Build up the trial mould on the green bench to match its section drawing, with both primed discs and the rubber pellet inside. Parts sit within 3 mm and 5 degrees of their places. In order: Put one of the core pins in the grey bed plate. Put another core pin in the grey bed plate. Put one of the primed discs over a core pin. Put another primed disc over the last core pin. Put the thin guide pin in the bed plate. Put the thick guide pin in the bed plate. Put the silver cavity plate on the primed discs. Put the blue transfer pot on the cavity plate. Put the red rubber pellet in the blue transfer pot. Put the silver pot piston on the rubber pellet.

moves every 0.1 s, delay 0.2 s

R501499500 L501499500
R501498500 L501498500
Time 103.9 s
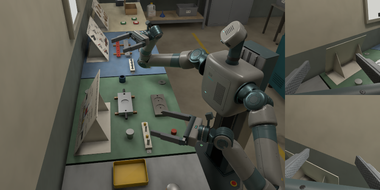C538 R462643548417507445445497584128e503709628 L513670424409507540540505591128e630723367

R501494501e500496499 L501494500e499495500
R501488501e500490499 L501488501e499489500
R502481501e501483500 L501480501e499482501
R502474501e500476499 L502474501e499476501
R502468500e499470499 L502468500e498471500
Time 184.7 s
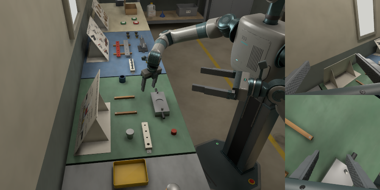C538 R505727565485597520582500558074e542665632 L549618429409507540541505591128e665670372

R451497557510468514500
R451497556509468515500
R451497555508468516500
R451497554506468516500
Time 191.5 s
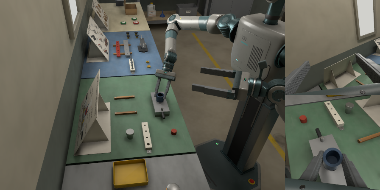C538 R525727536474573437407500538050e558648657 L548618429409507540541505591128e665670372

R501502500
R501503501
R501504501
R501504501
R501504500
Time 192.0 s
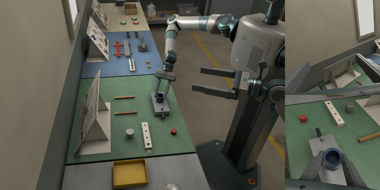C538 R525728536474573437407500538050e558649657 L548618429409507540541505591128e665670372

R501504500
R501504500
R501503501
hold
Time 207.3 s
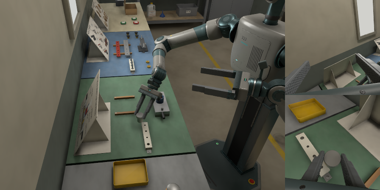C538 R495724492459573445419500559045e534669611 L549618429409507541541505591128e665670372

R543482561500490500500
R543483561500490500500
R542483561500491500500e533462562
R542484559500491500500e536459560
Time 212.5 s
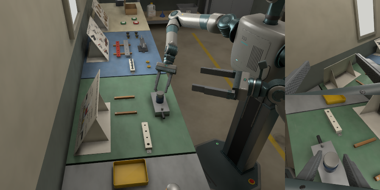C538 R525714538474573436407500538058e560643660 L548618429409507540541505591128e665670372

R509467551
R509468552
R509470550
R507475542
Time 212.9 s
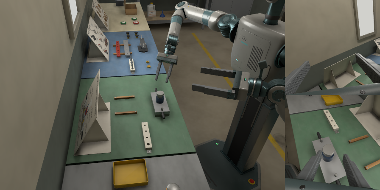C538 R528703552474573436407499538058e571630670 L549618429409507541541505591128e665670372

R506481531
R504488519
R502494510
hold
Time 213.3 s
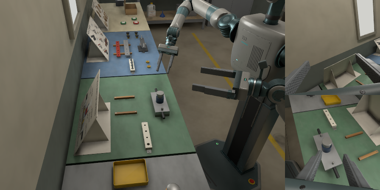C538 R530696565474572436407500538058e586617677 L549618429409507540541505591128e665670372

hold
hold
hold
hold
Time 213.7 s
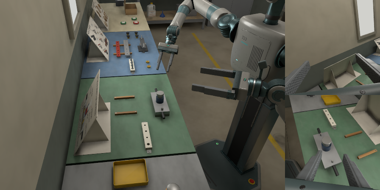C538 R530695567474572436407500538058e588615678 L548618429409507540541505591128e665670372

hold
hold
hold
hold
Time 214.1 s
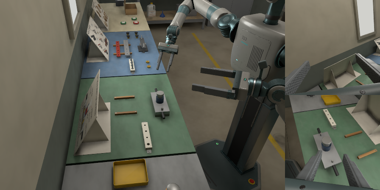C538 R530695567474572436407500538058e588615678 L548618429409507540541505591128e665670372

hold
hold
hold
hold
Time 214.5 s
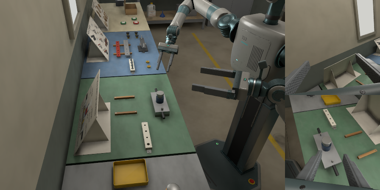C538 R530695567474572436407500538058e588615678 L548618429409507540541505591128e665670372

done
